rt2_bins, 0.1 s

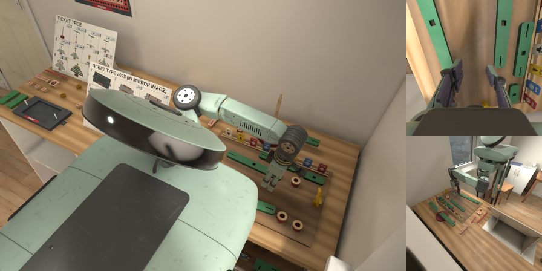R 533 -158 92, 8 12 -99, 99 -10 6, 50. Base. Camera -133 -242 986, 60 33 -73, 48 -88 0

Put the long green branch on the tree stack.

0 113 124 125 121 131 138 149 128 128 128
